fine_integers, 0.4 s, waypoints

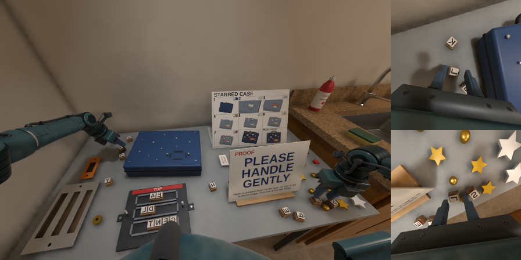R 279 -512 55, 0 -1 -100, -32 -95 1, 35. L 679 292 58, 33 -23 -92, -54 -84 2, 42. Base. Camera 114 -14 552, 77 -12 -62, -16 -99 0
27921,-51153,5474,30927,-5035,-37,3469,67927,29211,5779,28311,-8335,5849,4169,0,0,0

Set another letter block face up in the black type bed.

27923,-51159,5471,30928,-5036,-39,3468,67938,29386,2501,28358,-8711,5825,4168,-8,-1,-1
